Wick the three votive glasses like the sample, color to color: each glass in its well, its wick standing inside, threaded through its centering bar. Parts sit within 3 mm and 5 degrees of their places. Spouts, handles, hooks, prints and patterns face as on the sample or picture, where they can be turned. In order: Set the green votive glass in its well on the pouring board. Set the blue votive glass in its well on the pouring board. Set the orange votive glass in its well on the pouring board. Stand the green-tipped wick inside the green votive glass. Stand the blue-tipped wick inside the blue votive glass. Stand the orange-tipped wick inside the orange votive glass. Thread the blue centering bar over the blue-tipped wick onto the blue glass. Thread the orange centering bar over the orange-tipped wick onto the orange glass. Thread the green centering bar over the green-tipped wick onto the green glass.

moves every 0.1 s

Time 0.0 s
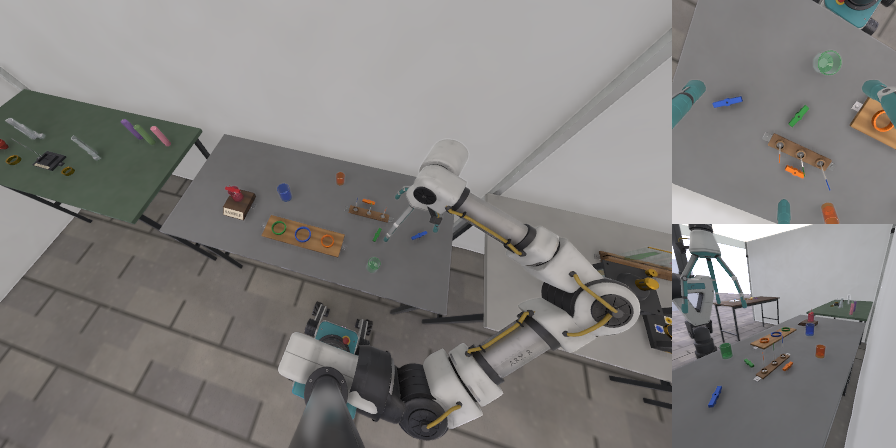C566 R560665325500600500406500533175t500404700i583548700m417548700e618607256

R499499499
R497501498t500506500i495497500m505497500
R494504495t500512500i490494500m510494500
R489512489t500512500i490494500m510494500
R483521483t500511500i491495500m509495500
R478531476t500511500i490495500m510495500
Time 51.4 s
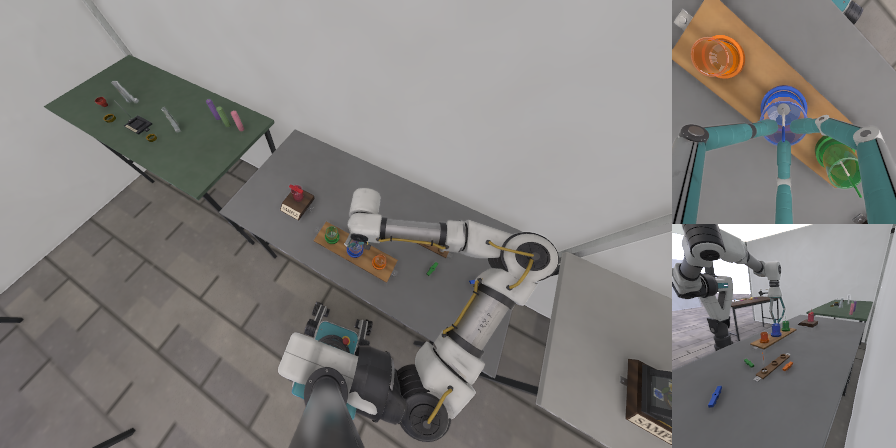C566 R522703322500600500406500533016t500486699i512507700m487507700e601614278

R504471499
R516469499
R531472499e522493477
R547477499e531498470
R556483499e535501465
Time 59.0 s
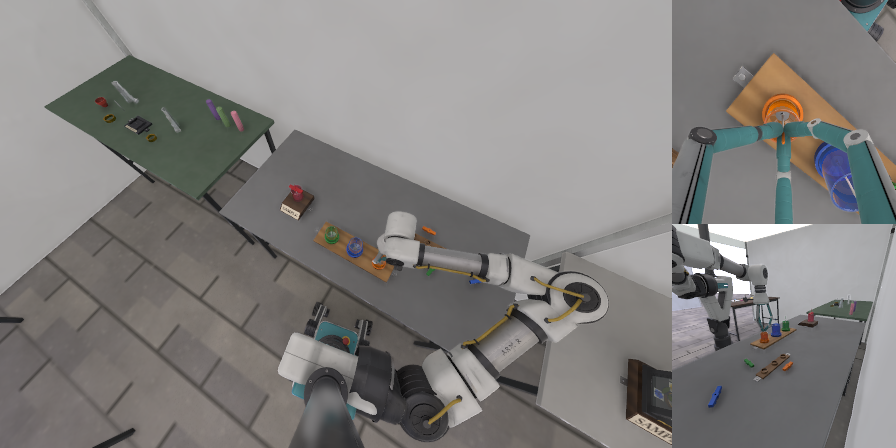C566 R546710307500600500406500533001t500492699i506503700m494503700e622621259

Rt500498500i502501500m498501500
Rt500497500i502502500m498501500
Rt500495500i506504500m494503500
Rm495503500
hold
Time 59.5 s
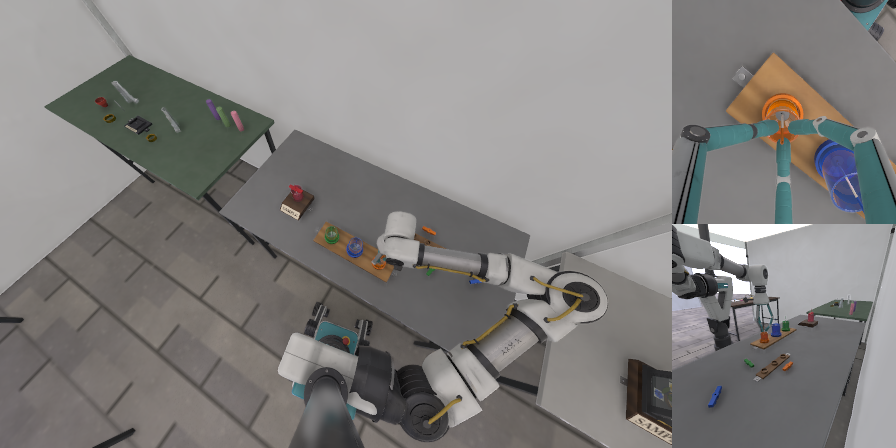C566 R546710307500600500406500533014t500486699i511507700m488506700e622622259

hold
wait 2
R499493499
R499487499e499492496
R500478499
R502471499500498500500t500497500i502501500m498502500
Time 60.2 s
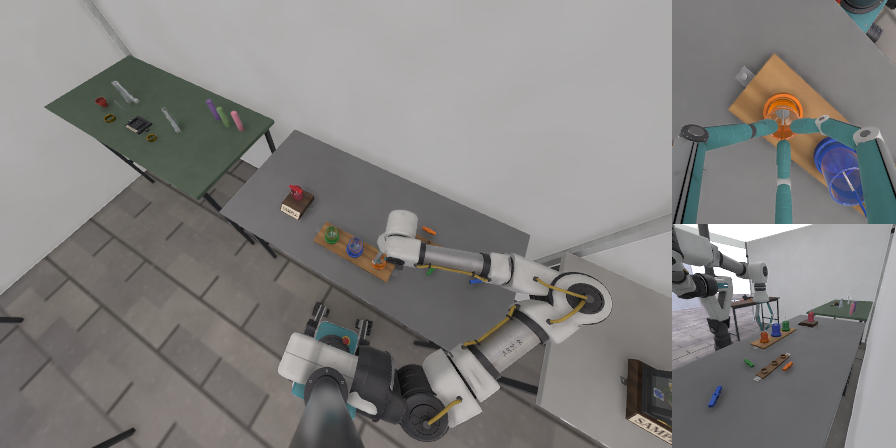C566 R546707307500600500406500533016t500486699i512507700m487507700e622619258

R514471497500494500500t500492500i507504500m493505500
R528476494500490500500t500488500i510506500m490506500
R544484491500487500500
R555490489500485499500t500496500e528513452
R561496488500484499500e528518448
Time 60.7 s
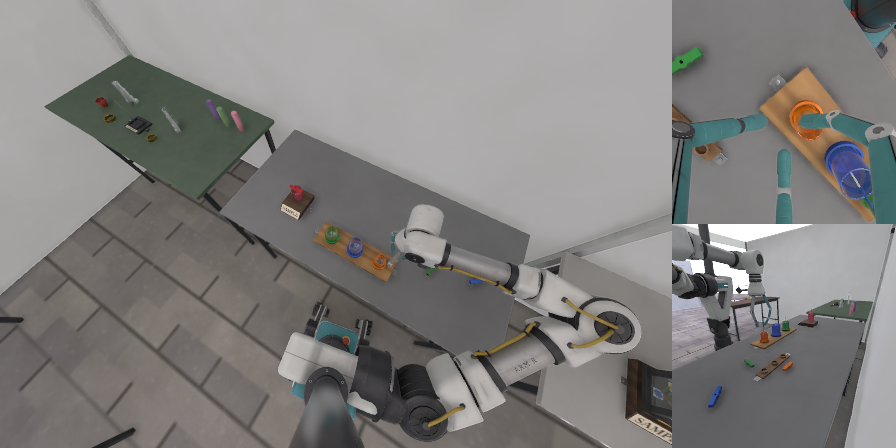C566 R560697304500600500402499519040t500473699i523513700m477513700e630620245

R562499487500483499500e525521448
R562502488500483499500e522525450
R562504488500483499500e518523450
R562505488500483499500
R562505488500483499500
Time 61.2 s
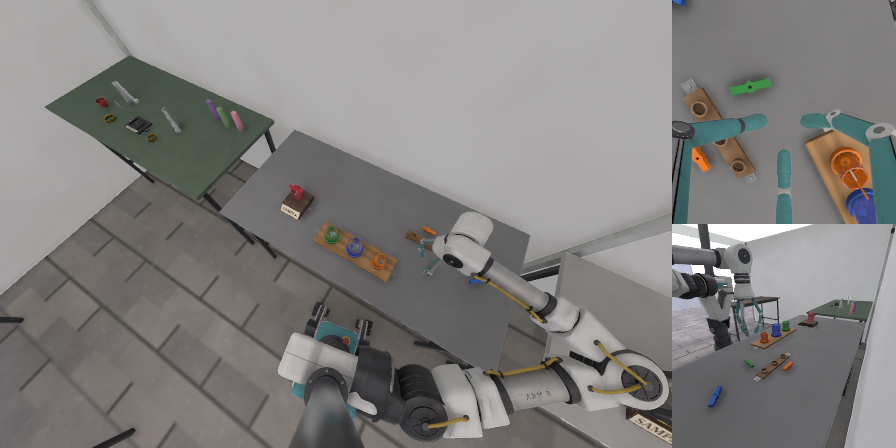C566 R588699299499600500400499492040t500473699i523514700m477513700e638629222

R562506488500483499500
R561508488500483499500
R561509488500483499500
R561511488500483499500
R561513488500483499500e501515473
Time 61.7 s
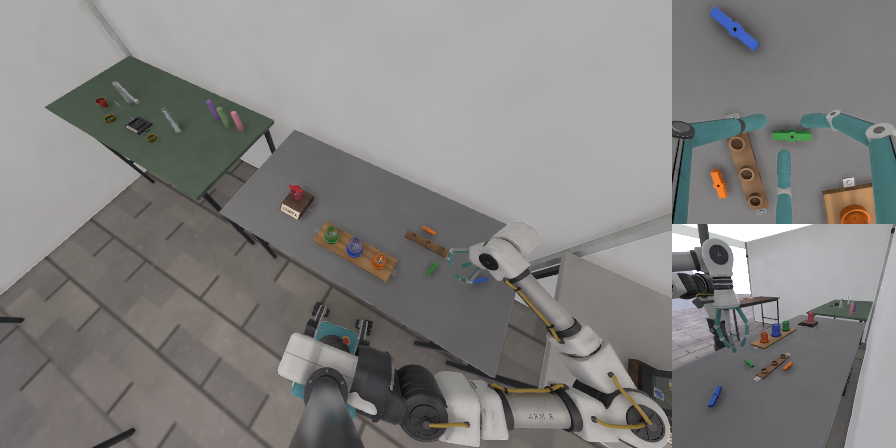C566 R616703294499600500406499467040t500473699i523514700m477513700e641639206

R560515489500483499500e500513476
R558519489500483499500e500511480
R553523489500484499500e500510484
R542526491500486498500
R530526494501488498500
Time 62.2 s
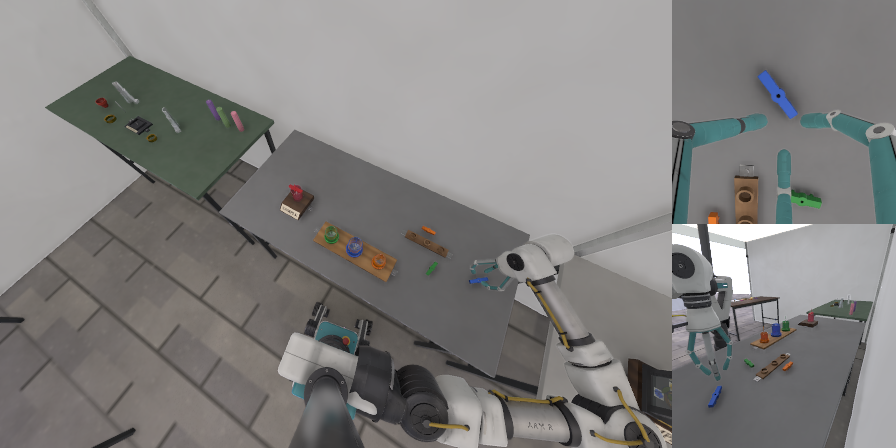C566 R641712290499600500417499444040t500473699i523514700m477513700e640644197

R517522496500491499500
R508515498
R502508499500497499500
hold
hold
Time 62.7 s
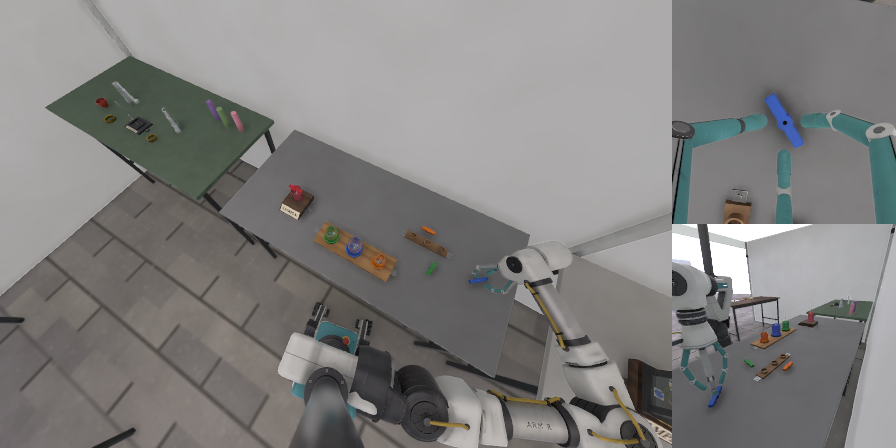C566 R646719289500600500422500437040t500473699i523514700m477513700e640646197

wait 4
R498498500
hold
hold
hold
R498503500
R498509501
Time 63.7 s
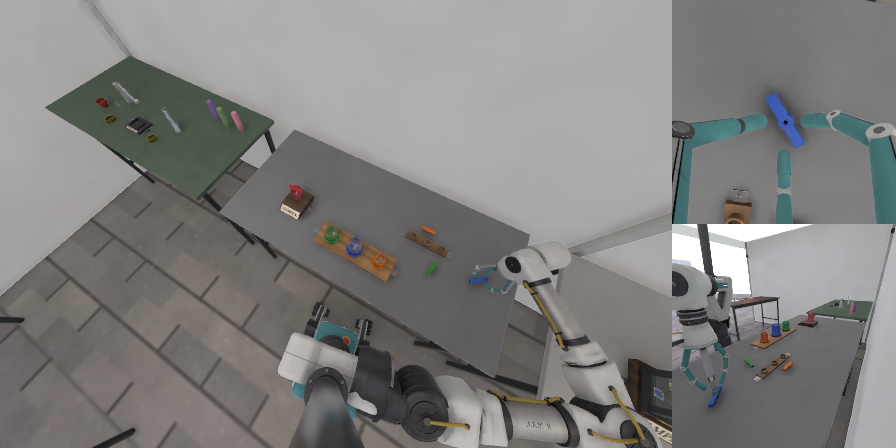C566 R646720289500600500422500437040t500473699i523514700m477513700e641646197

R499515501500500501500
R499517500
R499514500
R499509499t500502500i497498500m503498500
R499505500t500505500i495497499m505497499
